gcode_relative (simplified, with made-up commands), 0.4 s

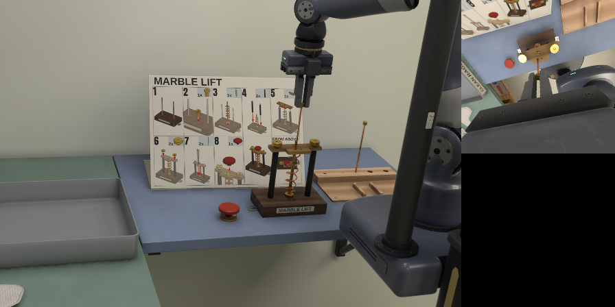R 328 226 291, -1 -1 -100, -1 -100 1, 10. Base. Camera -1137 889 805, 87 -30 -38, -29 -95 9

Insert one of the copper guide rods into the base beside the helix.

G91 G1 X0.0 Y0.1 Z-68.6 A0.0 B0.0 C0.0 S0.1
